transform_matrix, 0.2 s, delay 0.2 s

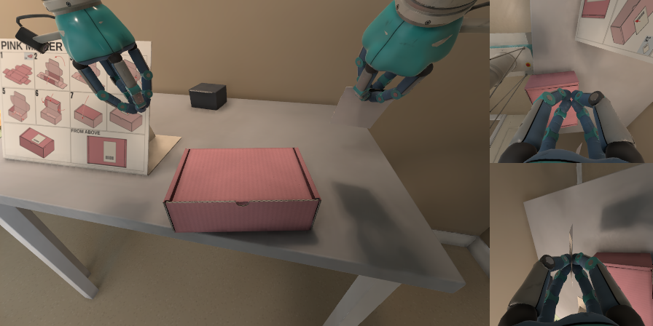R 471 -196 1018, 58 -18 -79, -32 85 -43, 1, tips 0 -7 123, 7 0 124, 0 7 124, -7 0 122. L 487 175 994, 17 -17 -97, 73 69 1, 4, tips 0 9 123, 9 0 124, 0 -9 123, -9 0 123. Base. Head 0 36. Camera 164 -1 1108, 81 -1 -59, -1 -100 0
right matrix: -0.749 -0.316 0.582 0.471 -0.500 0.846 -0.184 -0.196 -0.434 -0.429 -0.792 1.018; gripper: 0.001; thumb: 0.000 -0.007 0.123; index: 0.007 0.000 0.124; middle: 0.000 0.007 0.124; ring: -0.007 0.000 0.122
left matrix: -0.666 0.727 0.165 0.487 0.708 0.686 -0.166 0.175 -0.234 0.007 -0.972 0.994; gripper: 0.004; thumb: 0.000 0.009 0.123; index: 0.009 0.000 0.124; middle: 0.000 -0.009 0.123; ring: -0.009 0.000 0.123
base: 0.000 0.000 0.000
head: -0.008 0.632

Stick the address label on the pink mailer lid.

right matrix: -0.584 -0.492 0.645 0.461 -0.670 0.742 -0.041 -0.098 -0.458 -0.456 -0.763 1.014; gripper: 0.000; thumb: 0.001 -0.002 0.121; index: -0.005 0.000 0.118; middle: 0.001 -0.005 0.117; ring: 0.003 -0.001 0.117
left matrix: -0.666 0.728 0.165 0.487 0.708 0.686 -0.166 0.175 -0.234 0.006 -0.972 0.993; thumb: 0.000 0.008 0.123; index: 0.008 0.000 0.124; middle: 0.000 -0.008 0.123
head: -0.009 0.631
